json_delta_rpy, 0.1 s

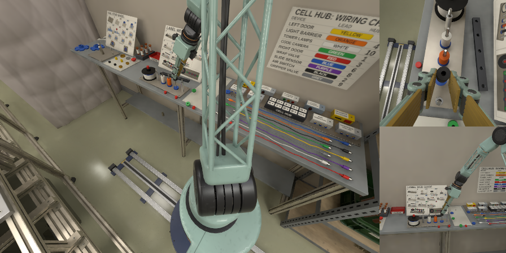R 579 -471 129, 42 0 -91, 1 -100 0, 26. Base. Camera 25 148 612, 37 -51 -77, -81 -59 0

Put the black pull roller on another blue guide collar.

{"arm": {"position": {"x": -0.2, "y": 0.1, "z": -12.4}, "grip": 0.09}}
